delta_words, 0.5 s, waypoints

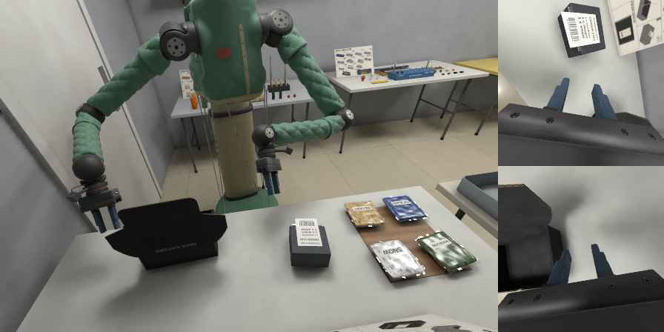R -516 563 494, 19 86 -47, -98 11 -19, 36. L 46 552 611, 12 73 -67, -50 -54 -67, 40. Base. Camera 709, -5 58 82, 100 8 0

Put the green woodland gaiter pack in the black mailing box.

R near 1 tipaway 0 L right 180 down 7 near 13 tipnear 4 ccw 12 tipleft 9 B500500500
